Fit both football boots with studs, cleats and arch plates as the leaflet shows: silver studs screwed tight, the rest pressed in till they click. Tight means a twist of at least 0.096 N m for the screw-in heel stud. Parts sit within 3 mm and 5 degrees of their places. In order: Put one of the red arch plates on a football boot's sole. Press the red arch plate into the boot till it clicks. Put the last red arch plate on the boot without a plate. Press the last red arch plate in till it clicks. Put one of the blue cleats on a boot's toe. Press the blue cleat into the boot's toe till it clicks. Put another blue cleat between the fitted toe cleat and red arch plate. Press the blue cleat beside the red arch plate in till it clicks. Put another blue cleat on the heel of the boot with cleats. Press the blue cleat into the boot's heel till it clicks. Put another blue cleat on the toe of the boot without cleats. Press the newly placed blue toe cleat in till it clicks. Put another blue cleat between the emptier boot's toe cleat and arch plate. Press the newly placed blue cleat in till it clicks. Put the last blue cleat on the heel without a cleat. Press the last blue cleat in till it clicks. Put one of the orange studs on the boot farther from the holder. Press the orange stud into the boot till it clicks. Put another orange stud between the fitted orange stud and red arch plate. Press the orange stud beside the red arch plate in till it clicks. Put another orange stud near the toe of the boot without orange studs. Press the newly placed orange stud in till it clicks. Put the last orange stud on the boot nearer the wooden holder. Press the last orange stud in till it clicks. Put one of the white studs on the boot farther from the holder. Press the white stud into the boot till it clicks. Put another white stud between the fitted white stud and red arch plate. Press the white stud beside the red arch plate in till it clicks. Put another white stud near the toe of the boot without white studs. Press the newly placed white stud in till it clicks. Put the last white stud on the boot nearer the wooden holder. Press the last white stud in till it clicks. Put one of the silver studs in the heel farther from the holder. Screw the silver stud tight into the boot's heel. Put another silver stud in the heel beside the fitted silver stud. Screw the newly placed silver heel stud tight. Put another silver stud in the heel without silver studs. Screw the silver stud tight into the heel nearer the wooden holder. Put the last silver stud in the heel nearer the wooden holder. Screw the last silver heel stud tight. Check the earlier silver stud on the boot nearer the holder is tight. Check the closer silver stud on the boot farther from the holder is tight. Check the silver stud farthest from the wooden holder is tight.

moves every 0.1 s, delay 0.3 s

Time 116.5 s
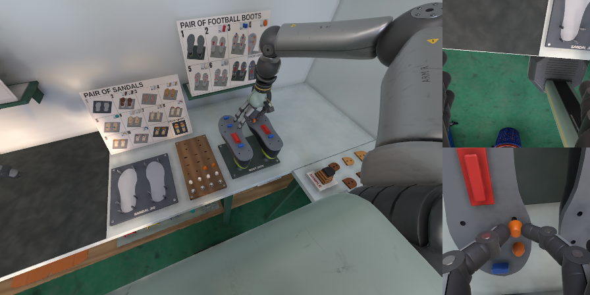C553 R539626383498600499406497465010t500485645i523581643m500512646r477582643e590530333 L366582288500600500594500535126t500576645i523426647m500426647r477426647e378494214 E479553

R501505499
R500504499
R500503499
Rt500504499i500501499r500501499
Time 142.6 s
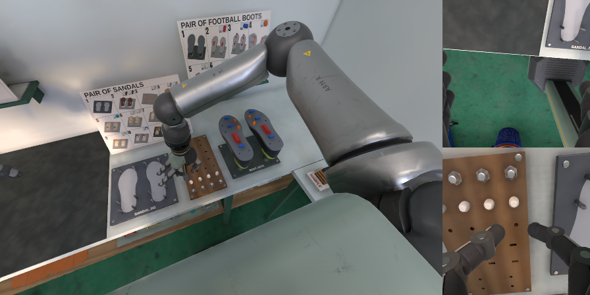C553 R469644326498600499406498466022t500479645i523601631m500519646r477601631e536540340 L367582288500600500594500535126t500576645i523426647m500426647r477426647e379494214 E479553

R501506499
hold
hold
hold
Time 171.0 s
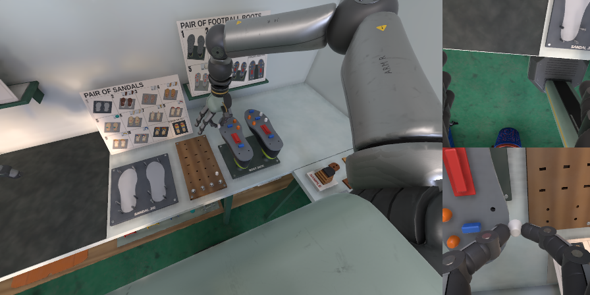C553 R500621372497600498406497466009t500485645i523585642m500512646r477585642e564526339 L367582288500600500594500535126t500576645i523426647m500426647r477426647e378495214 E479553

R501504501
hold
Rr500499500
hold
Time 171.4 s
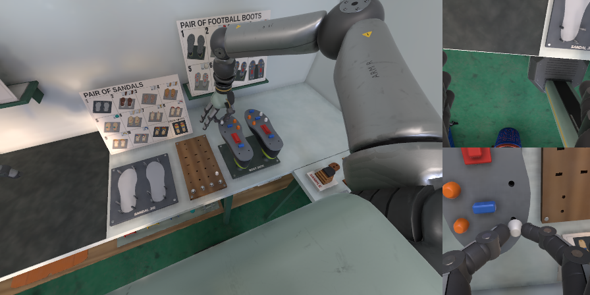C553 R503625380497600498406497466009t500485645i523584642m500512646r477584642e562529340 L367582287500600500594500535126t500576645i523426647m500426647r477426647e378494213 E479553

R502501499
R503503499
R503505499
R502505500
R501505499
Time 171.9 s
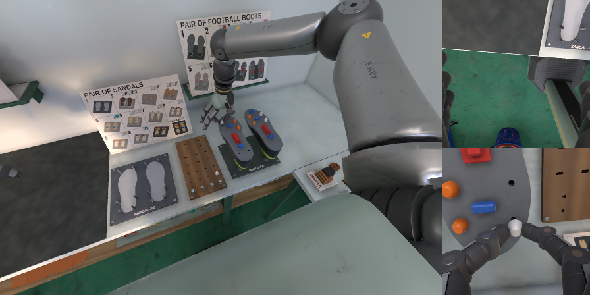C553 R503626381497600499406497466009t500485645i523584642m500512646r477583642e562530340 L367582288500600500594500535126t500576645i523426647m500426647r477426647e378494213 E479553

R500504499
R501503499
R501501499501499500500
hold
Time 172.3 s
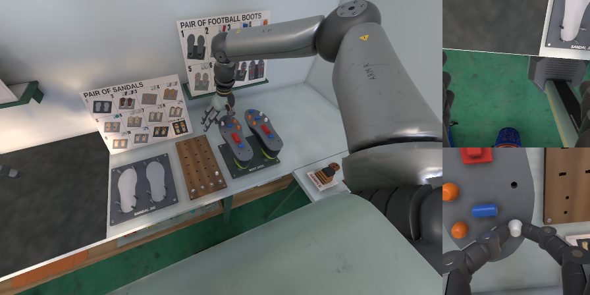C553 R503628381497600499406497466009t500485645i523584643m500512646r477583642e562531340 L367582288500600500594500535126t500576645i523426647m500426647r477426647e378494213 E479553

R501499499500500500500
hold
R501500500
hold
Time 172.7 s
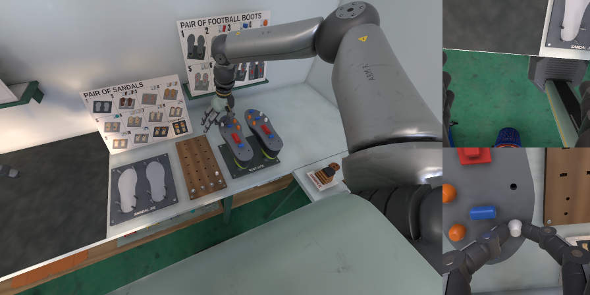C553 R503629381497600499406497465009t500485645i523584643m500512646r477583642e562531340 L367582288500600500594500535126t500576645i523426647m500426647r477426647e378494213 E479553

Rt500504498m500493497
Rt500500501m500499500
Rt500499500m500501500
hold
Rt500499500m500501500
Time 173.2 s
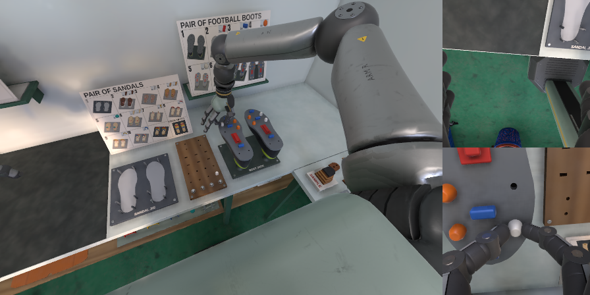C553 R503629381498600499406497465010t500485645i523584643m500512646r477583642e562531341 L367582288500600500594500535126t500576645i523426647m500426647r477426647e378494214 E479553

Rt500499500m500501500
Rt500495500i500501499m500505500r500501499
Rt500494500i500510494m500507500r500510494
Ri500513491m500505500r500515491
Rt500499500i500513491m500502500r500514491
R501496499i500509493r500509494
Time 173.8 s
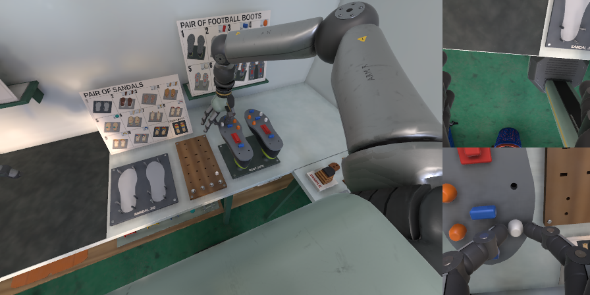C553 R503629381498600499406497465015t500482645i523584642m500515647r477583642e562531341 L367582288500600500594500535126t500576645i523426647m500426647r477426647e378494214 E479553

R501490498i500507494r500506495
R497488497r500504496
R490490495
R488494494r500502498
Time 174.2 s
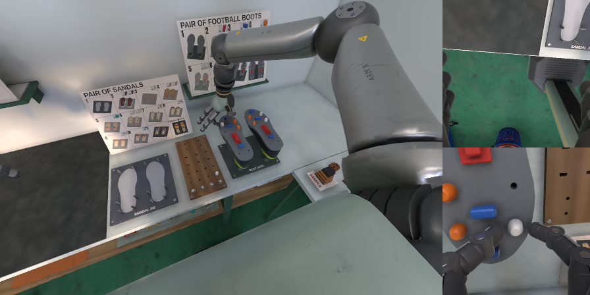C553 R503628381498600499406497465023t500479645i523599632m500520647r477599632e562531340 L367582287500600500594500535126t500576645i523426647m500426647r477426647e378494213 E479553

R491498495i500501499
R496503497
R500507499
R502510499
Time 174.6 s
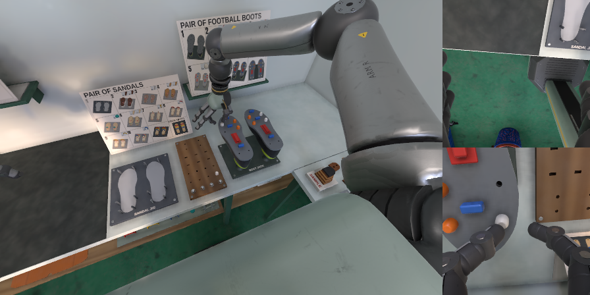C553 R499625379498600499406497465023t500479645i523602630m500520647r477602629e560529340 L367582288500600500594500535126t500576645i523426647m500426647r477426647e378494214 E479553

R501514499
R501515499t500498501
hold
R500514499t500497502
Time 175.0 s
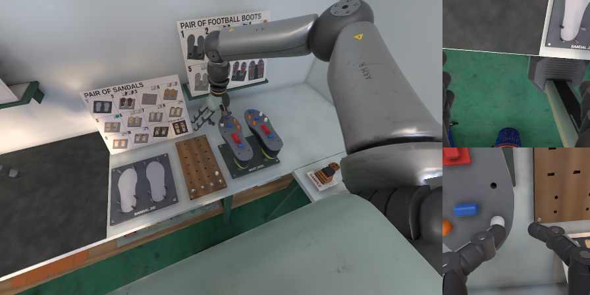C553 R498626379498600500406498465022t500480644i523602629m500520647r477603629e559530341 L367582288500600500594500535126t500576645i523426647m500426647r477426647e378494214 E479553

Rt500496503
hold
R500509499t500498503m500498500
R500500499t500498502i500500501m500495499r500499501
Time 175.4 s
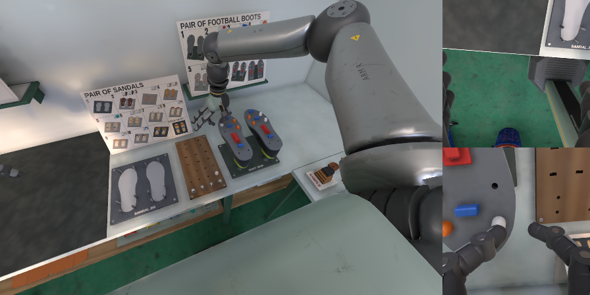C553 R498627380499600500406499466021t500481643i523602629m500520647r477603629e558531342 L366582288500600500594500535126t500576645i523426647m500426647r477426647e378495215 E479553

R500491491t500504499i500497503m500488496r500497502e507492498
R501483477t500510497i500494505m500482493r500495504
R501481462t500500501i500501500m500503501r500501499
R501487449r500502499
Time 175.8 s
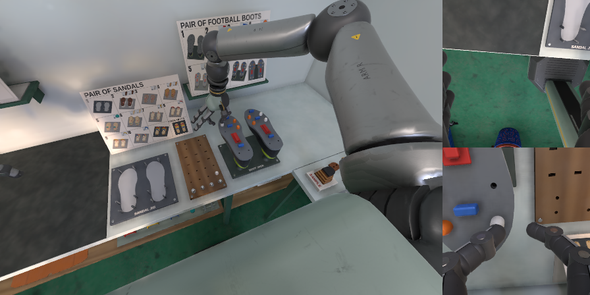C553 R498626379499600499406499465020t500480645i523603629m500517646r477602629e558530341 L366582288500600500594500535126t500576645i523426647m500426647r477426647e378494214 E479553

R501497443t500495502
R500505445r500501499e509501499
R499516451t500499500e502505501
R499529457e496513504
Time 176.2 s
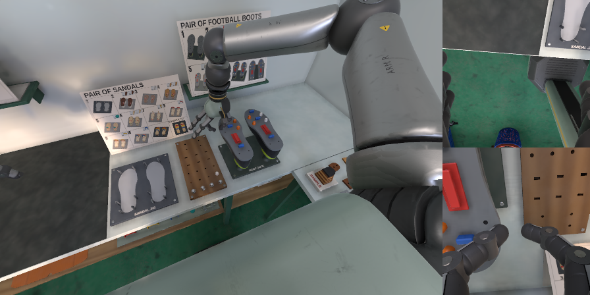C553 R498620361498600500406498465015t500482645i523601630m500515646r477602629e566526339 L367582287500600500594500535126t500576645i523426647m500426647r477426647e378495214 E479553

R500540467
R501548479r500501500
R501550488
R501545496
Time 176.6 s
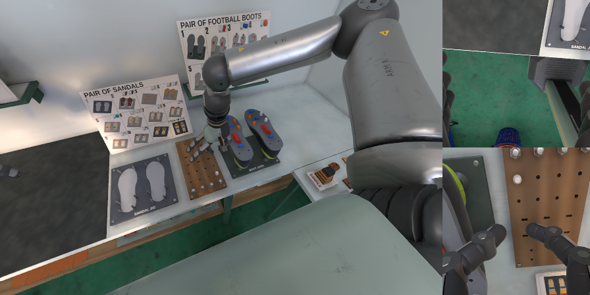C553 R497628342498600500406498465019t500481645i523602629m500518647r477602629e568529339 L366582288500600500594500535126t500576645i523426647m500426647r477426647e378494214 E479553

R501535499e492522503
R502525499e496512502
R502515499e497508501
hold
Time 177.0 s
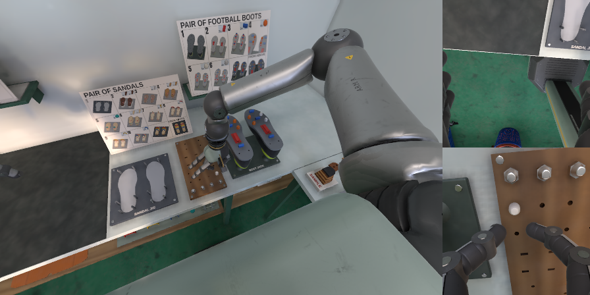C553 R497650336498600499406498465019t500481645i523602629m500518647r477603629e563542342 L367582288500600500594500535126t500576645i523426647m500426647r477426647e378494214 E479553

hold
R500499500
hold
R501503499
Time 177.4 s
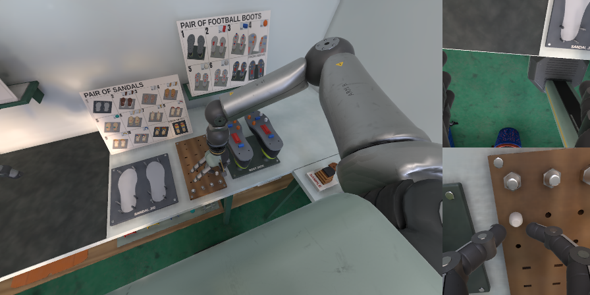C553 R498656336498600499406498465019t500481645i523602629m500518647r477603629e562546343 L367582288500600500594500535126t500576645i523426647m500426647r477426647e378495214 E479553

R501509499
R500512499
R501511499
R502507499
R501503499
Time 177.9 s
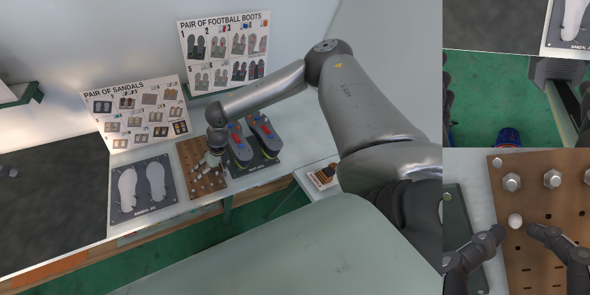C553 R497657336498600499406498465019t500481645i523602629m500518647r477603629e562547343 L367582288500600500594500535126t500576645i523426647m500426647r477426647e378495214 E479553

hold
hold
hold
Rt500503500m500497500
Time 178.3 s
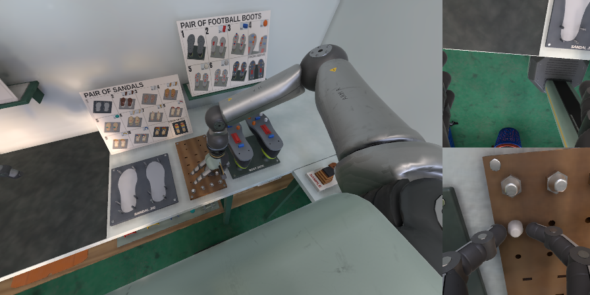C553 R497661336498600499406498465019t500481645i523602629m500518647r477603629e561549343 L367582288500600500594500535126t500576645i523426647m500426647r477426647e378494214 E479553

Rt500504500m500495500
Rm500495500
Rt500504500m500495500
Rt500505500m500499500
Rt500507497i500498502m500488495r500499501
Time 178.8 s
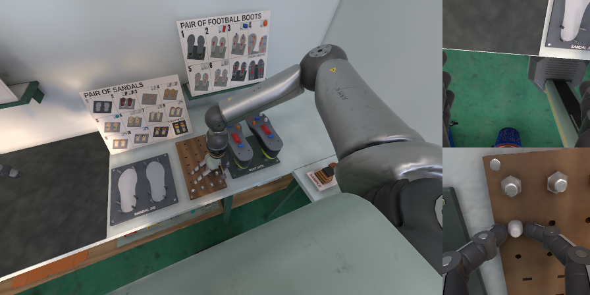C553 R497661336498600500406498465015t500482645i523602629m500515647r477603629e561549343 L366582288500600500594500535126t500576645i523426647m500426647r477426647e378495214 E479553

Rt500515493i500495505m500477488r500496504
Rt500517492i500494505m500472485r500493506
R501496499t500513494i500494505m500479490r500493506
R501487499t500508497i500494505m500486494r500494505
R501475500i500493505m500487495r500496503
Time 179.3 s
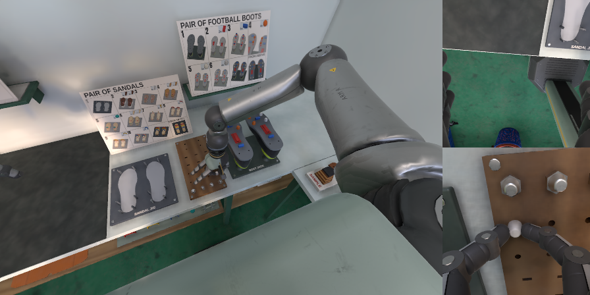C553 R497662336498600499406498465009t500485644i523600632m500512646r477601631e561549343 L367582288500600500594500535126t500576645i523426647m500426647r477426647e378494214 E479553

R501462500i500495503
R502454500i500499501e507470496
R501449501i500498501r500499501
R503449506
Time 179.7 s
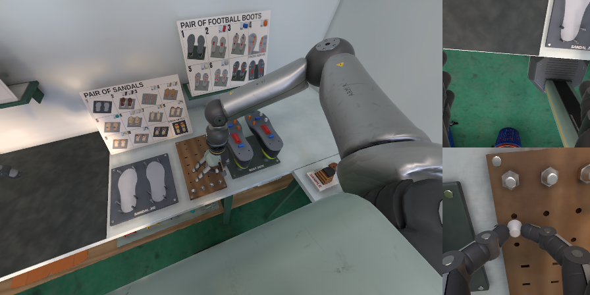C553 R497654336497600500406497465009t500485644i523592638m500512646r477594637e562546343 L367582288500600500594500535126t500576645i523426647m500426647r477426647e378494214 E479553

R505452514t500509497i500499501m500486494
R508460524i500498501r500500499
R511469535e509483494
R512482543i500500499e505489496
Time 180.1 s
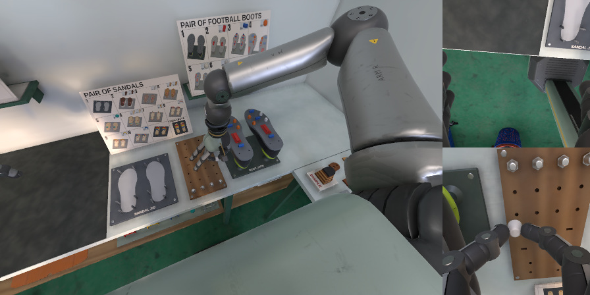C553 R498632339497600500406497465009t500485644i523589639m500512646r477593637e567533341 L367582288500600500594500535126t500576645i523426647m500426647r477426647e378494214 E479553

R513492547t500510496i500499500r500502498
R513501544i500497501
R512506538i500496502
R508510526
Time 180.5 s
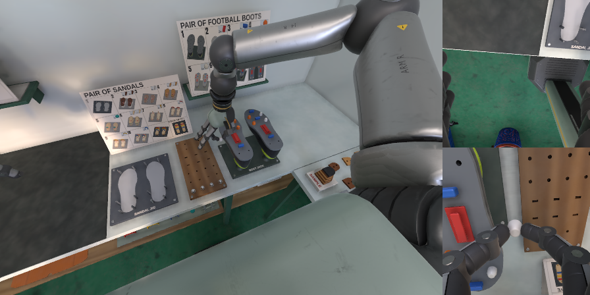C553 R502621355497600499406497465009t500485645i523588640m500512646r477589640e572525338 L366582288500600500594500535126t500576645i523426647m500426647r477426647e378494214 E479553

R505512514
R503510506
hold
hold
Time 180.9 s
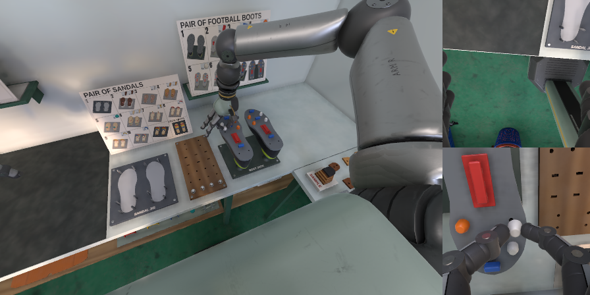C553 R506624369498600498406497465009t500485645i523585641m500512646r477588641e571528338 L367582288500600500594500535126t500576645i523426647m500426647r477426647e378494213 E479553

R501499499i500499501r500504497
hold
R501501500
R501503500
R501505499
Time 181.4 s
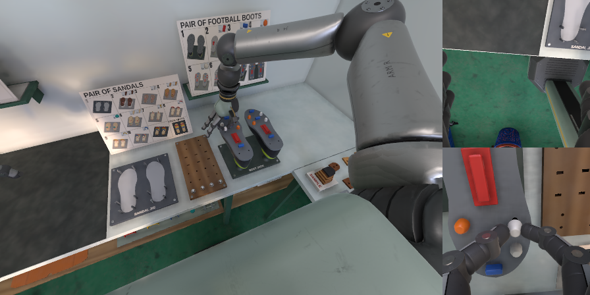C553 R507626371498600499406497465009t500485645i523585641m500512646r477588641e570529339 L367582288500600500594500535126t500576645i523426647m500426647r477426647e378494214 E479553

R501505499
R501504499
R501504499
R501503499
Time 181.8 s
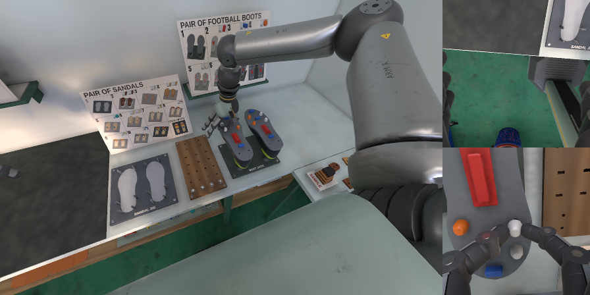C553 R507627371498600499406497465009t500485645i523584642m500512646r477588641e570530339 L367582288500600500594500535126t500576645i523426647m500426647r477426647e378494214 E479553

hold
hold
Rt500507497m500489496r500504498
Rt500502499m500496499r500501499
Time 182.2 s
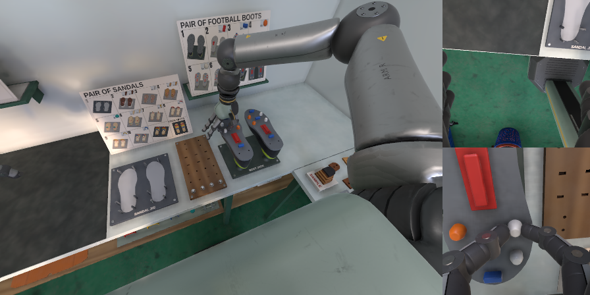C553 R507629371498600499406497465009t500485644i523584642m500512646r477588641e570531339 L367582288500600500594500535126t500576645i523426647m500426647r477426647e378494214 E479553

Rt500499500m500501500r500499500
Rr500498502
Rt500499500r500500501
Rt500499500m500501500r500501500
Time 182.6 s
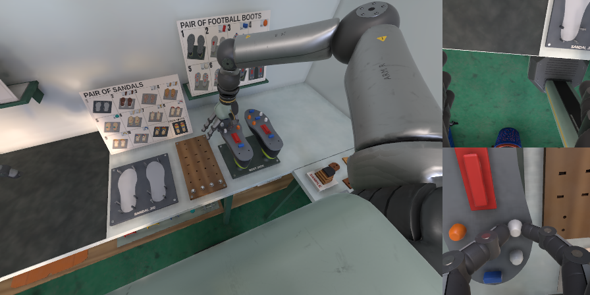C553 R506629371498600499406497465010t500484645i523584642m500512647r477589640e570531339 L367582288500600500594500535126t500576645i523426647m500426647r477426647e378494214 E479553

Rt500497500m500503500
Rt500495500m500504500
Rt500496500
Rt500498500i500509495m500503500r500506495
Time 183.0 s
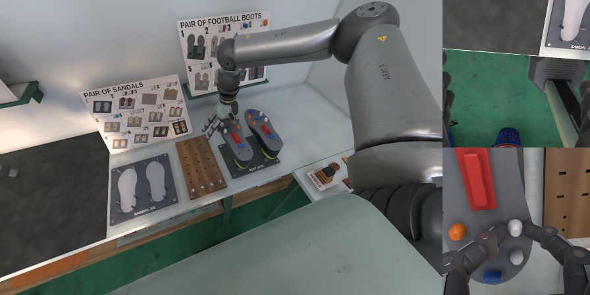C553 R506629371498600499406497465014t500483645i523584642m500514647r477589640e570531339 L367582288500600500594500535126t500576645i523426647m500426647r477426647e378494214 E479553

R501499499i500513492r500510493
R500494499i500513491m500502500r500508494
R499488499i500509493
R494488496i500507494
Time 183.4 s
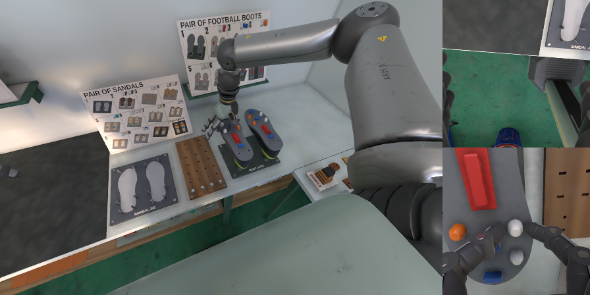C553 R506629371498600499406497465021t500479645i523586641m500518647r477589640e570531339 L367582288500600500594500535126t500576645i523426647m500426647r477426647e378494214 E479553

R489492494r500504497
R490497495i500503497r500504497
R493500496r500504497e491498501
R497505498i500501499r500504496e494500501
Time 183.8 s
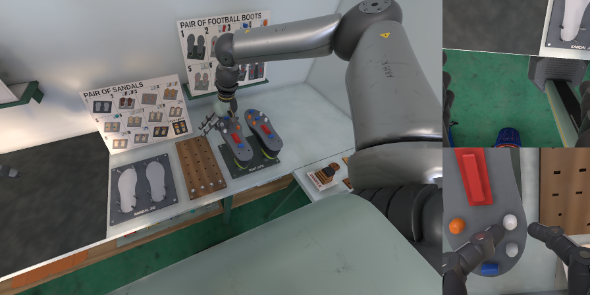C553 R504625370497600499406497465023t500479645i523600631m500519647r477595635e569530339 L367582288500600500594500535126t500576645i523426647m500426647r477426647e378494214 E479553

R500509499r500504496
R502511499
R501514499t500499501
R501514499t500498502
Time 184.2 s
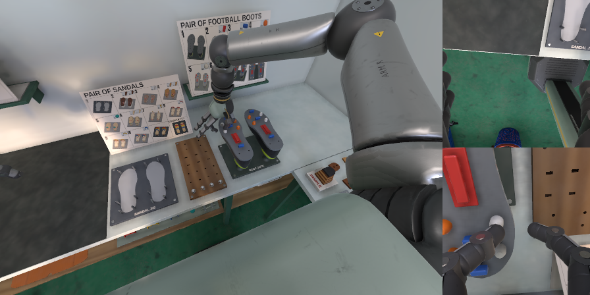C553 R502626369498600499406498465023t500479645i523602629m500519647r477599632e567529339 L367582288500600500594500535126t500576645i523426647m500426647r477426647e378494214 E479553

hold
Rt500497503
Rt500496504
R500512499t500496503m500499500
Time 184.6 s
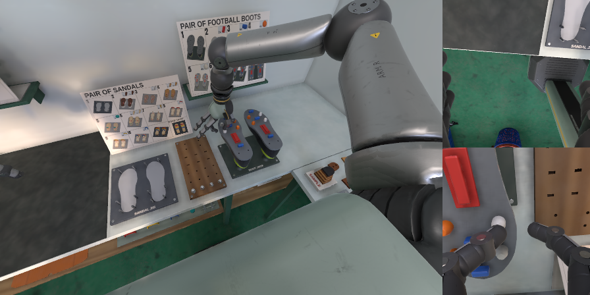C553 R501627370499600500406499465021t500481643i523602629m500519647r477602629e565530341 L366582288500600500594500535126t500576645i523426647m500426647r477426647e378495215 E479553

R500504499t500497502m500497499
R499496497t500501500i500497502m500492497r500498502
R495487488t500506499i500494505m500487496r500495504
R490480476i500494505r500494505
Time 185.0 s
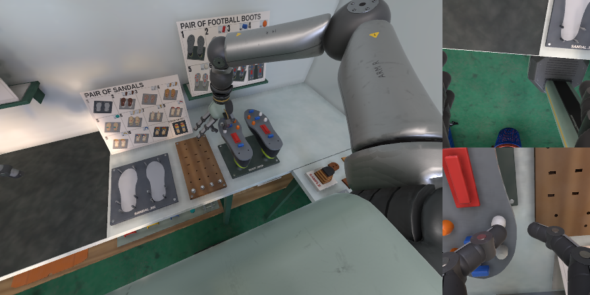C553 R502627370499600500406500465021t500481643i523602629m500519647r477602629e565530341 L366582288500600500594500535126t500576645i523426647m500426647r477426647e378495215 E479553

R484484463t500499501i500503498m500506502r500502498
R479492455e487494500
R476498453e481493500
R476499454e477489498
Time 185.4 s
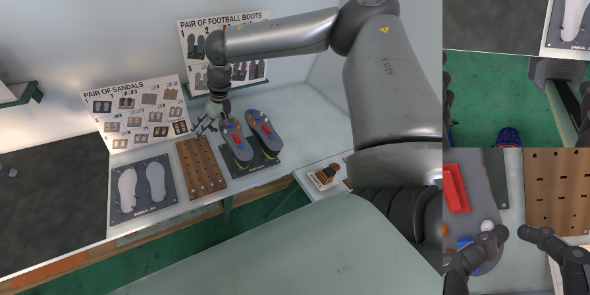C553 R498621362498600499406498465006t500484643i523597633m500508643r477598633e566527338 L367582287500600500594500535126t500576645i523426647m500426647r477426647e378494213 E479553

R477500454499500499500e473490498
R478502454e471496499
R478507454e470503500
R479514456e467509500
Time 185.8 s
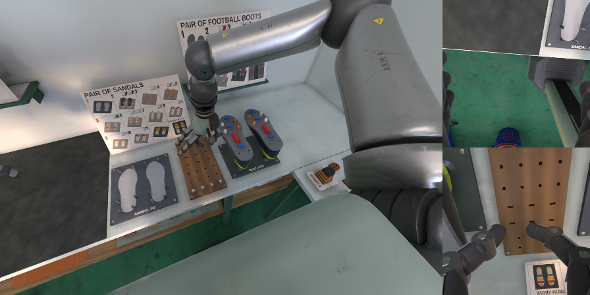C553 R489620345498600500406498465019t500481645i523603629m500518646r477602629e559523339 L367582288500600500594500535126t500576645i523426647m500426647r477426647e378495214 E479553

R482525462e467516501
R486536470
R491544480500500500500
R495546488
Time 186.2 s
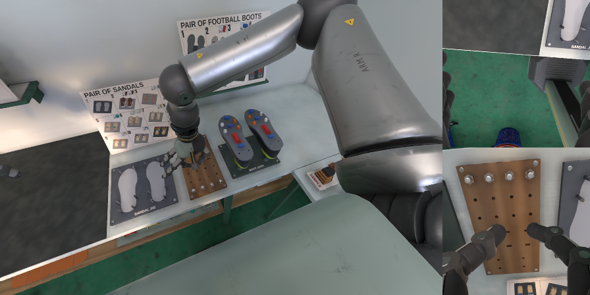C553 R478624325499600500406499465020t500481645i523603629m500518646r477602629e546523338 L367582288500600500594500535126t500576645i523426647m500426647r477426647e378494214 E479553

R499542494500500500500
R501535498
R501526499
R502518499
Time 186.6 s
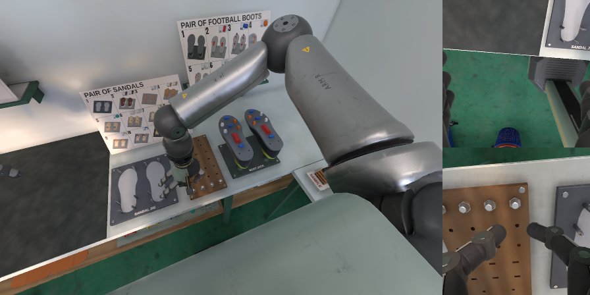C553 R473644315500600500406500465020t500481645i523603629m500518646r477602629e534536339 L367582288500600500594500535126t500576645i523426647m500426647r477426647e379494214 E479553

R501508500
hold
hold
hold
